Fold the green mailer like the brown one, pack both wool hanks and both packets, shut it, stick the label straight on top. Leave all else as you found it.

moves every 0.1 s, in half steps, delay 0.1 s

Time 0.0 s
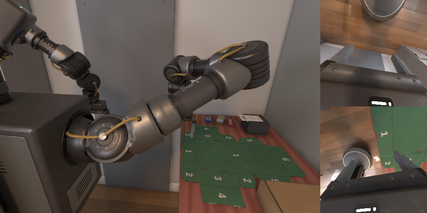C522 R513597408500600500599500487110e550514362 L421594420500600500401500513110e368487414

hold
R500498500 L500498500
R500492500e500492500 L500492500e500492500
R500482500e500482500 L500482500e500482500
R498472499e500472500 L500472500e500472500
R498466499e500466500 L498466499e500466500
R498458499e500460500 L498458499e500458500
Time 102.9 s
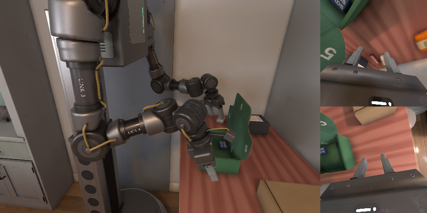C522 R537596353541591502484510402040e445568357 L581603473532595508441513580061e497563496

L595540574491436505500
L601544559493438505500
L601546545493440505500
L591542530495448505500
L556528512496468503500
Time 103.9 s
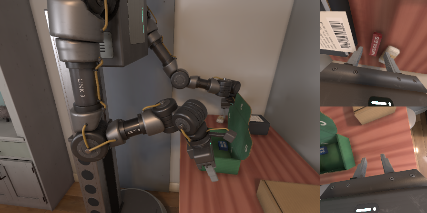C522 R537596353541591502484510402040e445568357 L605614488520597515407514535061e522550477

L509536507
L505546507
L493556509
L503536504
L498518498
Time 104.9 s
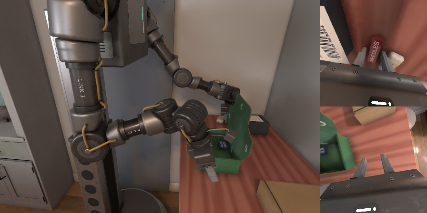C522 R537596353541591502484510402040e445568357 L607624489520597515407514533041e524548476

hold
L497498496
hold
hold
hold
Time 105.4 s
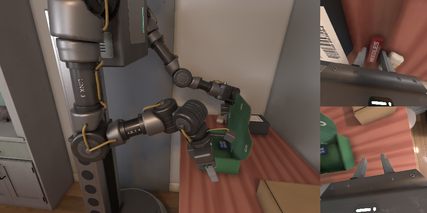C522 R537596353541591502484510402040e445568357 L606624488520597515407514533041e524548476

L500500500500500500497
hold
hold
L500500500500500500497
hold
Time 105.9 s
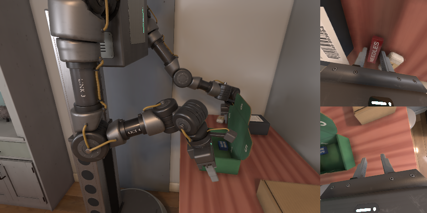C522 R537596353541591502484510402040e445568357 L606624488520597515407514533035e524548476

L500500500500500500497
hold
L500500500500500500497
hold
L500500500500500500497
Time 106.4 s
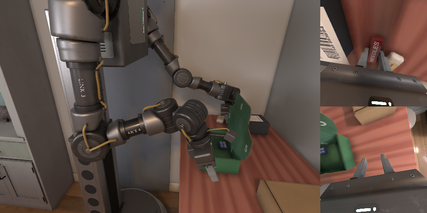C522 R537596353541591502484510402040e445568357 L606624488520597515407514533029e524548476

hold
L500500500500500500497
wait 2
L498494500500500500497
L496470501
L490446497500506500500
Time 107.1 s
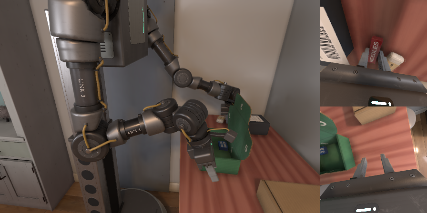C522 R537596353541591502484510402040e445568357 L606623488520597515407514533026e524548476

L462436487498520500500
L432440475498538500500
L399444459498554502500
L385442445498564502500
L383446427500568502500
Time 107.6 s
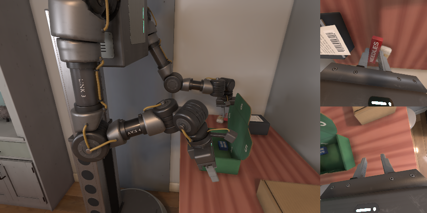C522 R537596353541591502484510402040e445568357 L593609483523597509418514556026e506560485

L391452412504570501500
L401460395508572503500
L409468385512570502500
L420482376512572500500
L430498370512574498500
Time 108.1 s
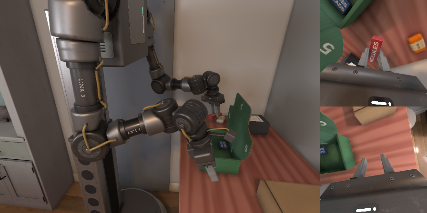C522 R537596353541591502484510402040e445568357 L569599460525597501460509591026e497562500

L443514369512576498500
L452528371512574496500
L466546404510556499500
L480566440506534503500
L491586475507514505500
